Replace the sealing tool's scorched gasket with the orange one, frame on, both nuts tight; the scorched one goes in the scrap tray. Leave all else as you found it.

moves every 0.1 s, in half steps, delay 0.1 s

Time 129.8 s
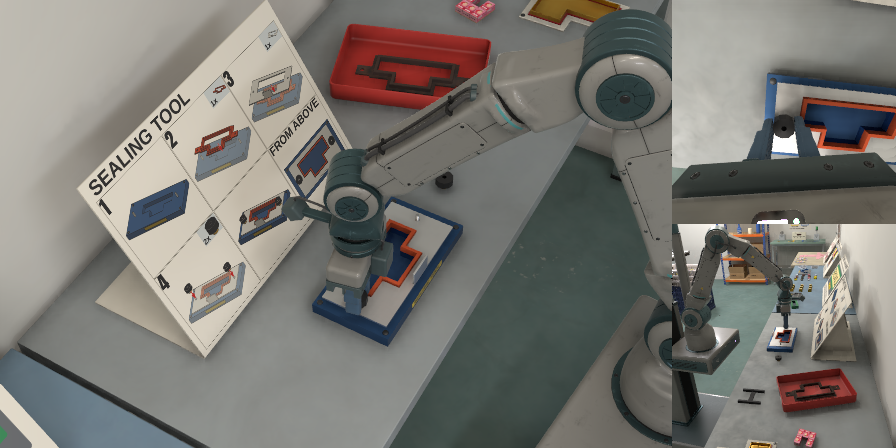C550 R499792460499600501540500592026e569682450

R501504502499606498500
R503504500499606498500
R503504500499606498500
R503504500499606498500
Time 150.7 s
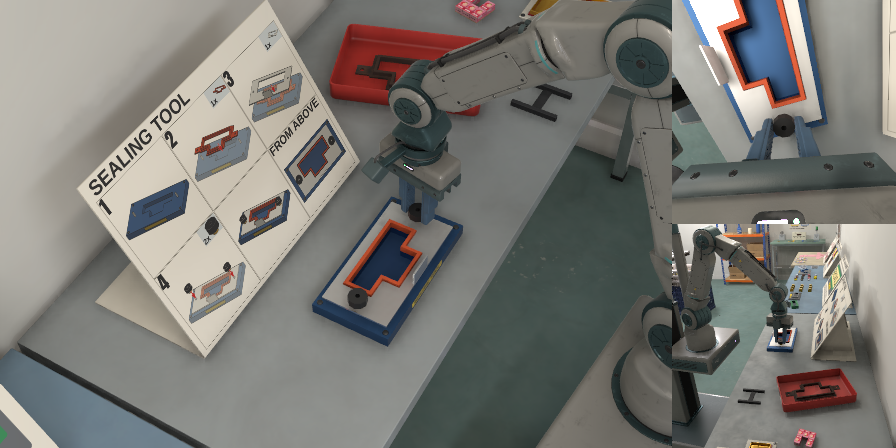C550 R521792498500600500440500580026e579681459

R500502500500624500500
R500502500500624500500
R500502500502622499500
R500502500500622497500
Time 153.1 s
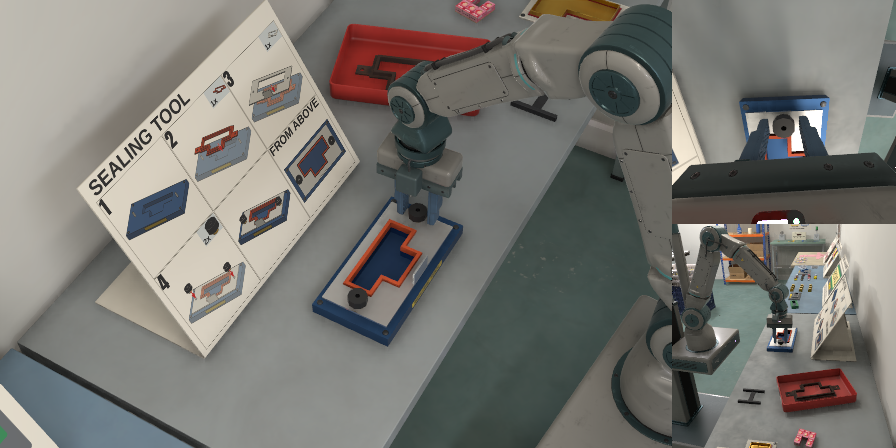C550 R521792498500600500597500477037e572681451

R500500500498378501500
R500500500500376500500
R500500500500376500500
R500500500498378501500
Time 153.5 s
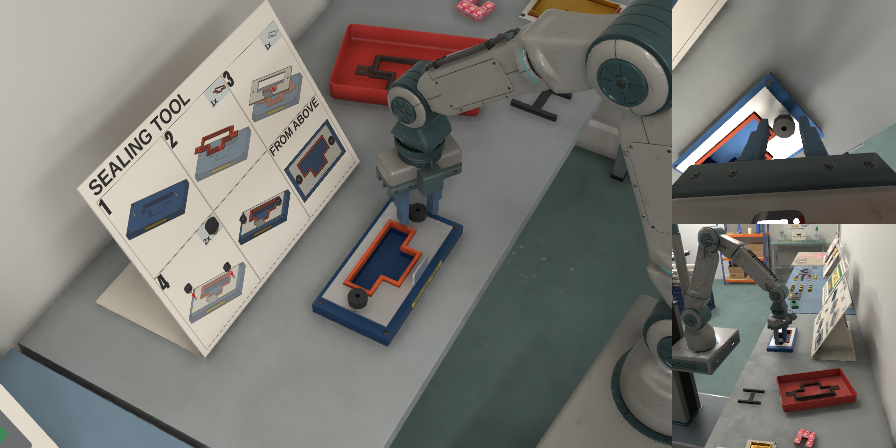C550 R521792498500600500579500562037e575680454

R500500500498378501500
R500500500498378501500
R500500500498376501500
R500500500498376501500
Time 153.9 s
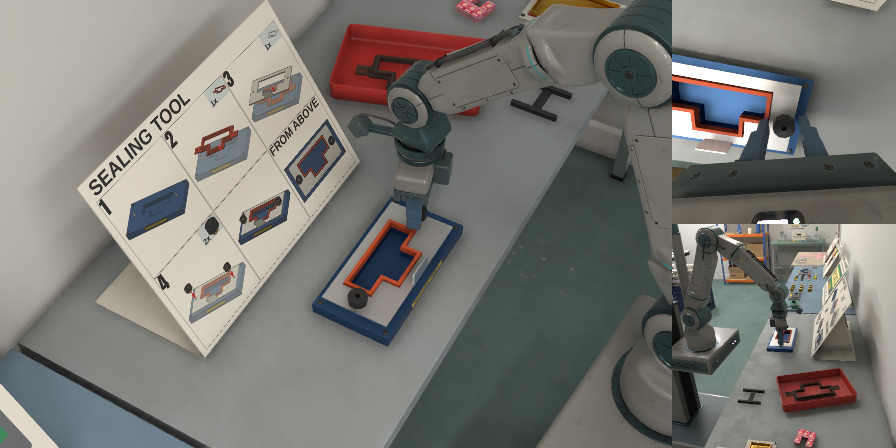C550 R521792498500600499501501600037e577681457

R500500500501378502500
R500500500501378502500
R500500500498378501500
R500500500498378501500
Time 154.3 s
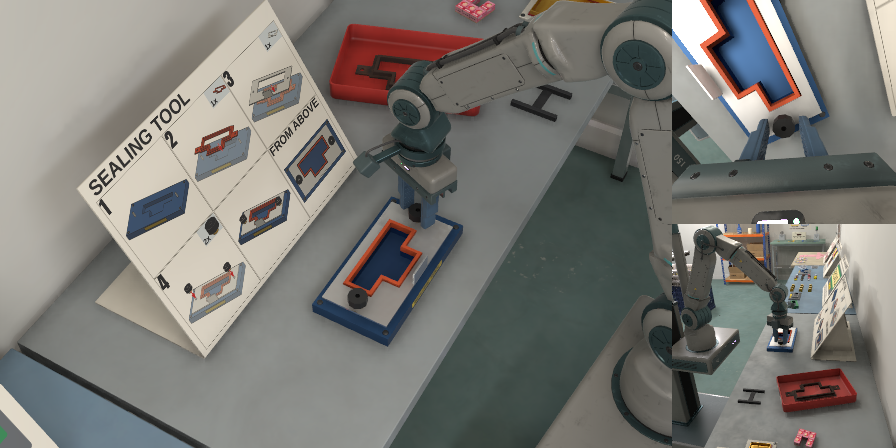C550 R521792498500600500423500564037e579681460

R500498500500376503500
R502498499500376503500
R500500500500378500500
R500500500500386500500
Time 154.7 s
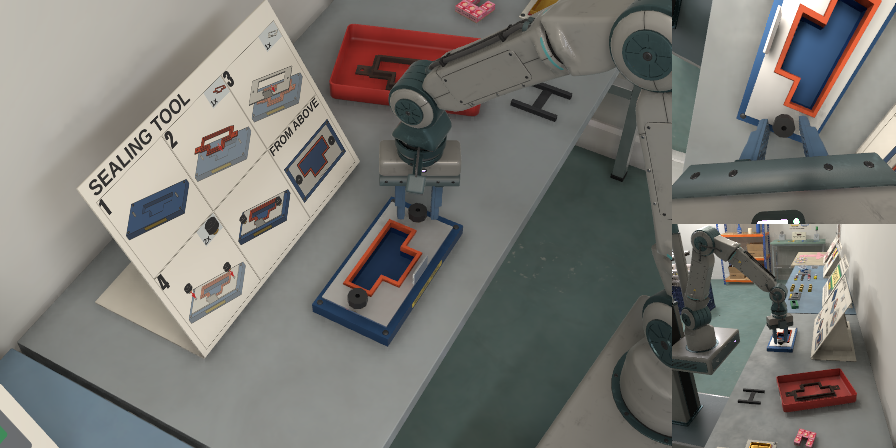C550 R521792498500600500402500479037e582681464

R500500500500426500500
hold
hold
hold
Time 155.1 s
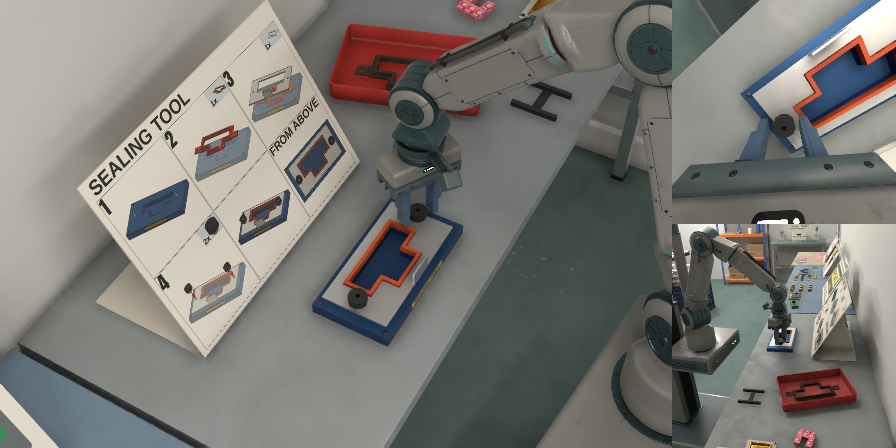C550 R521792498501600500414501449037e583681465

R500500500500550500484
R500500500500600500500
R500500500500622500500
R500500500502622499500
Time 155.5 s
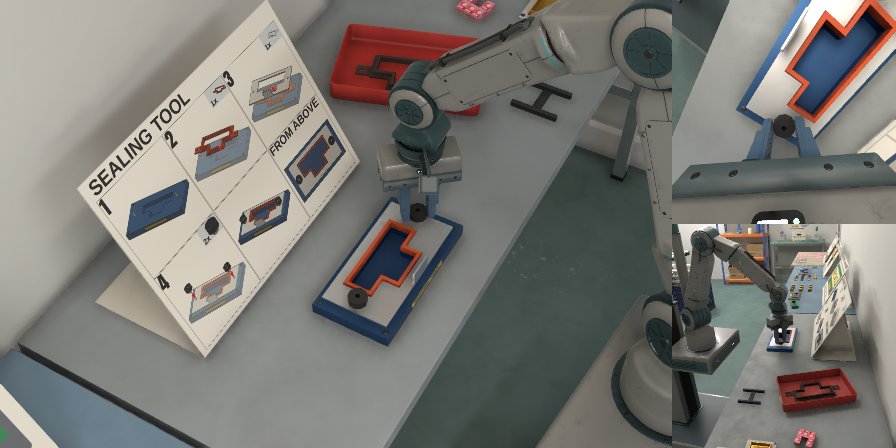C550 R521792498500600500400500504026e581681463

R500500500502622499500
R500500500502622499500
R500500500500624500500
R500500500500624500500
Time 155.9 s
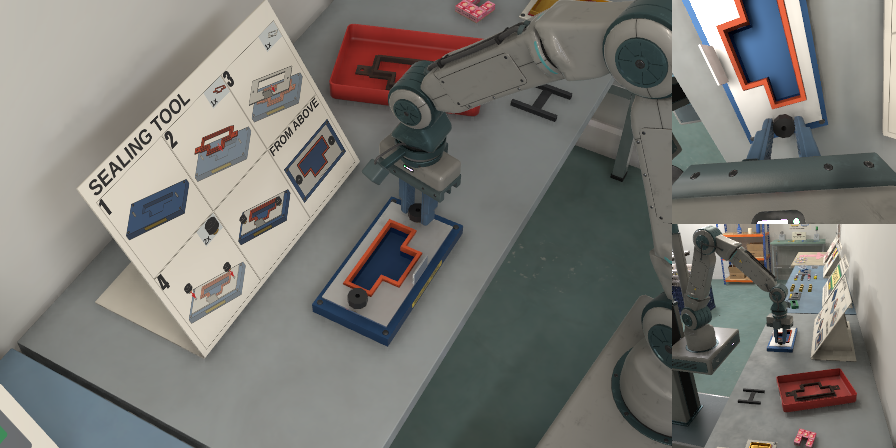C550 R521792498500600500440500580026e579681459

R500500500500624497500
R500500500500622497500
R500500500502622499500
R500500500502622499500
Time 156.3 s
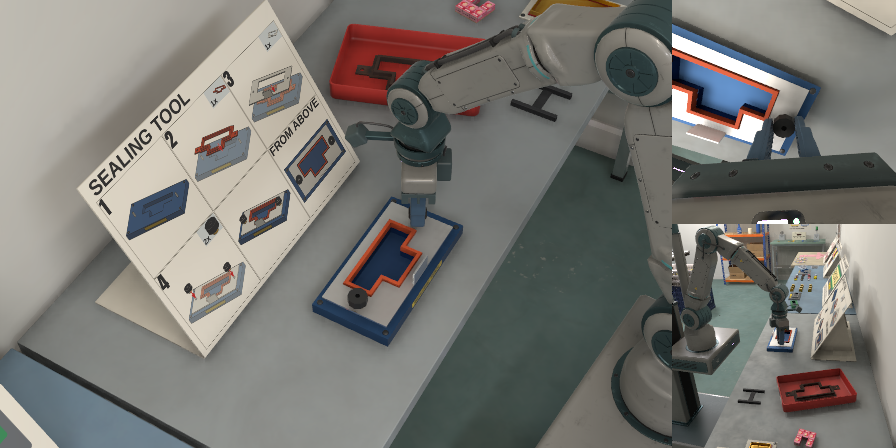C550 R521792498500600500514500599026e577681457

R500500500502624499500
R500500500502624499500
R500500500502622499500
R500500500502622499500
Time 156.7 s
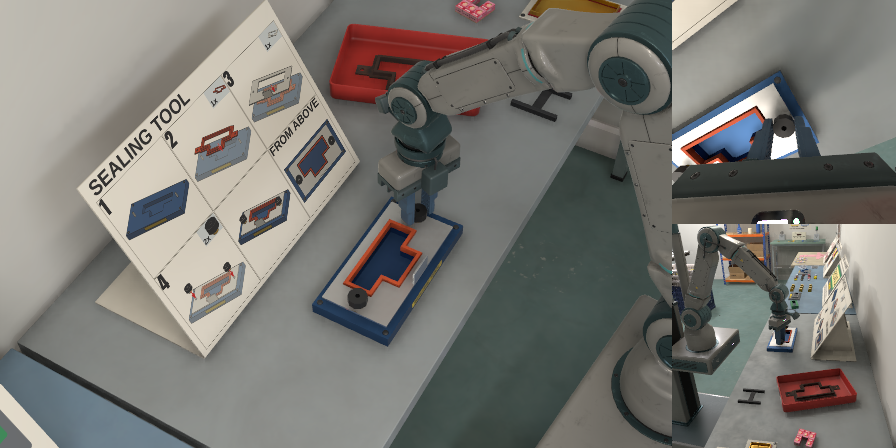C550 R521792498500600500591500541026e574680454

R500500500502624499500
R500500500502624499500
R500500500502622499500
R500500500502622499500
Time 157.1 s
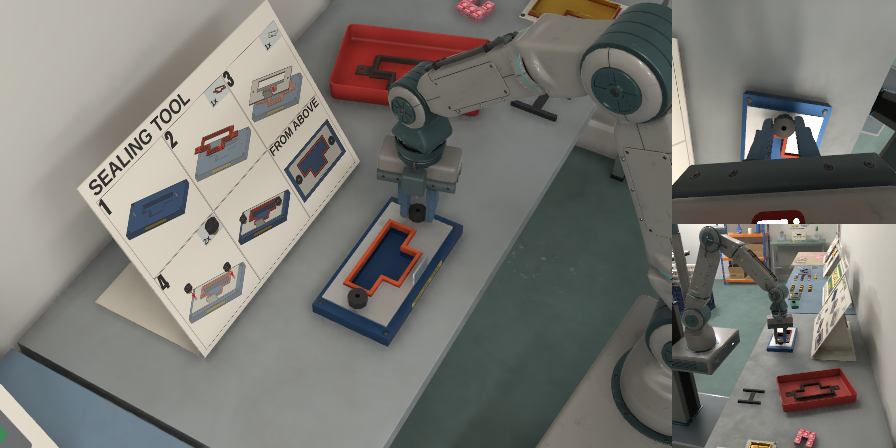C550 R521792498500600500589500454026e572681450

R500500500502622499500
R500500500500624500500
R500500500500624500500
R500500500502606499515
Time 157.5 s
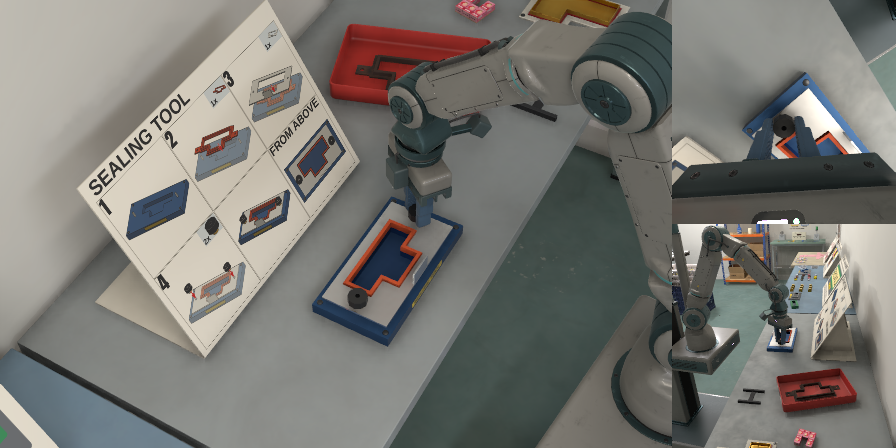C550 R521792498500600500519500402026e569681447

R500500500500524500511
R500502500500434500500
R501500502500386500500
R500500500500376500500
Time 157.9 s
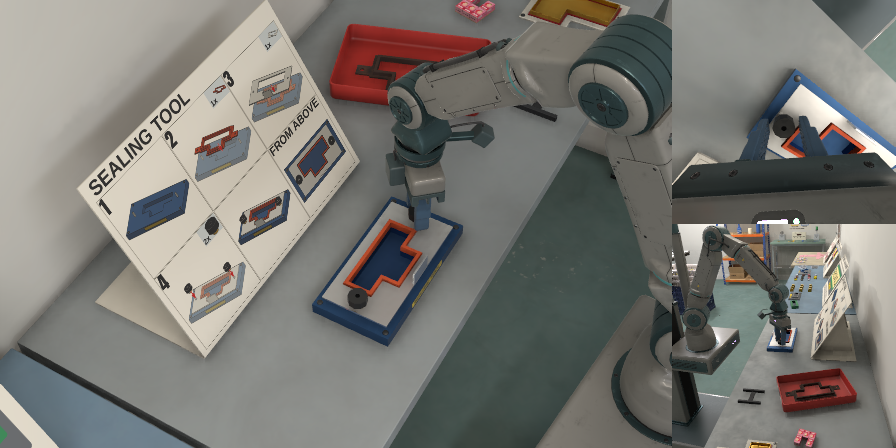C550 R521792498500600500542500409037e570681448

R500500500497376500500
R501500502497378500500
R500500500498378501500
R500498500498376501500
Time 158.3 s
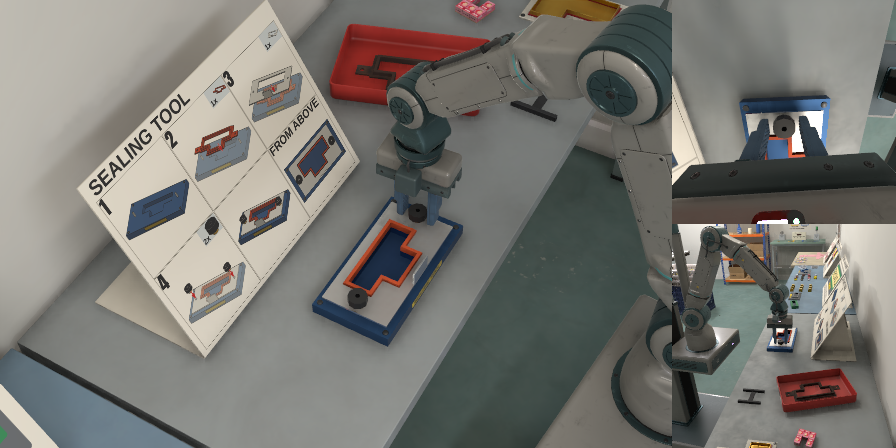C550 R521792498500600500597500476037e572681451

R500500500498376501500
R500500500500378500500
R500500500500378500500
R500500500498378501500
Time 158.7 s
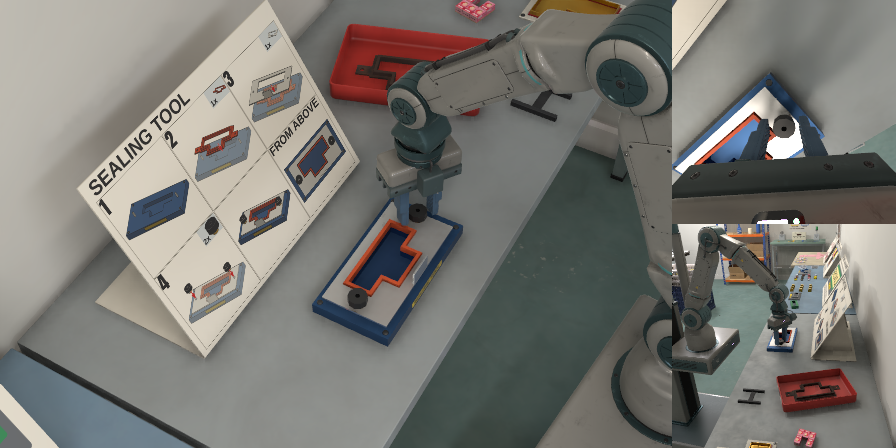C550 R521792498500600500579500561037e575680454

R500500500498378501500
R500500500498376501500
R500500500500376500500
R500500500500378500500
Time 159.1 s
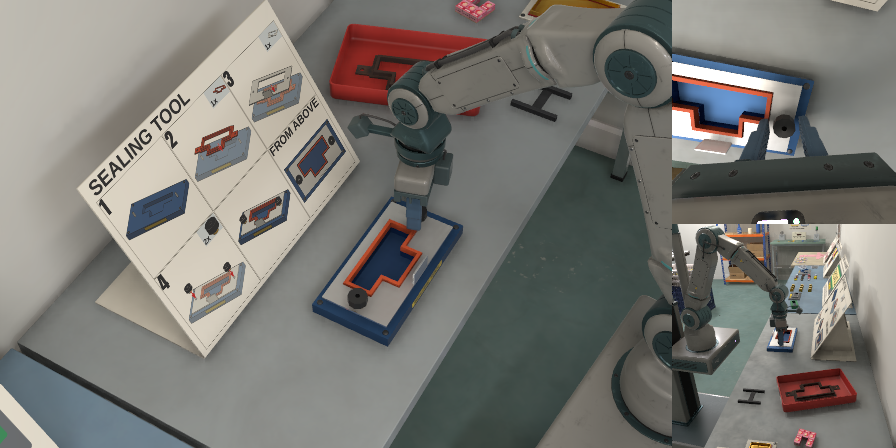C550 R521792498500600500501500600037e577681457

R500500500498378501500
R500500500498378501500
R501500502500376503500
R500498500500376503500
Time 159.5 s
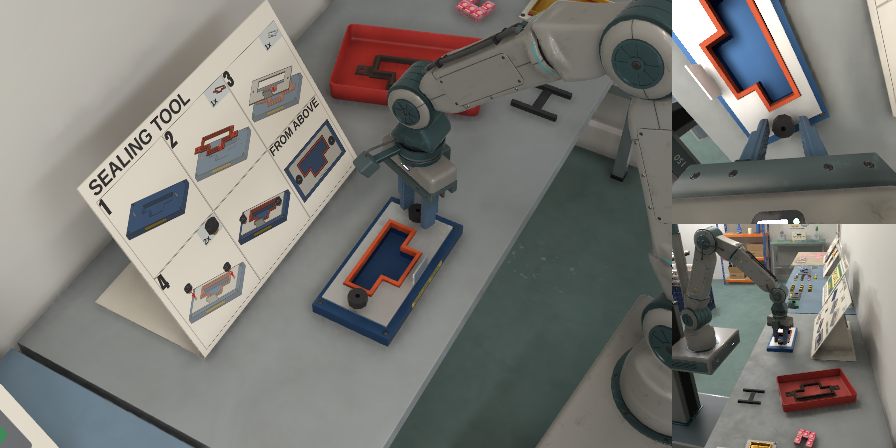C550 R521792498500600500423500563037e579681461

R500498500500378500500
R500500500500378500500
R500500500500378503500
R500500500500386503500
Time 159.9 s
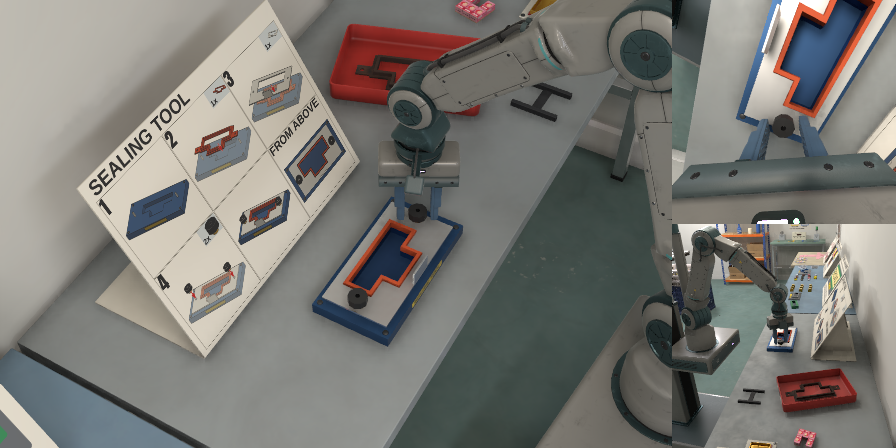C550 R521792498500600500402500479037e582681464

R500500500500426500500
hold
R500500500500496500500
hold
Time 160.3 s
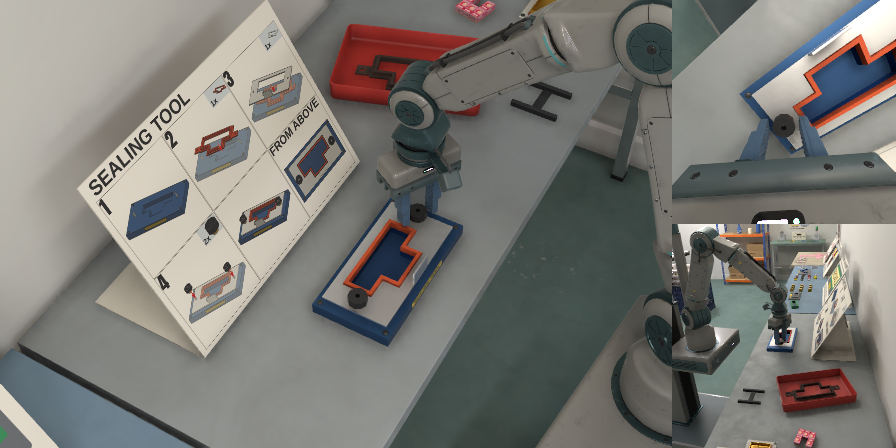C550 R521792498500600500414501449037e583682465

R500500500500508500475
R500500500500544500500
R500500500500582500500
R500500500500602500500
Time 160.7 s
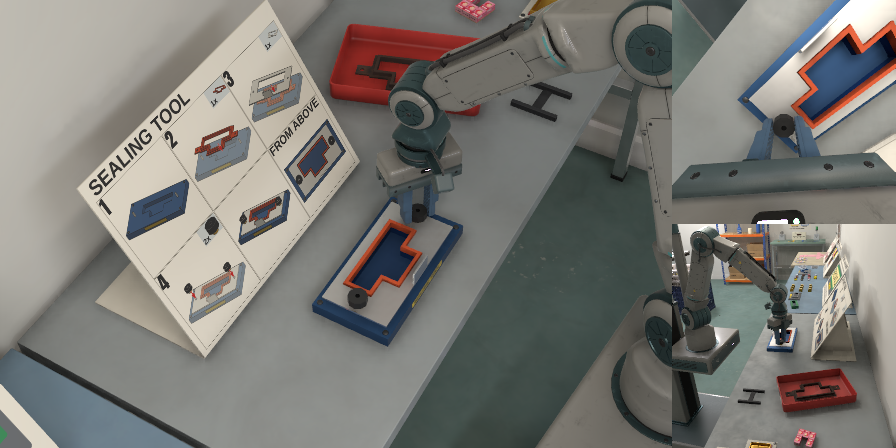C550 R521792498500600500403500477026e582681464

R500500500500606500500
R500500500502606499500
R500500500500606497500
R500500500500606497500
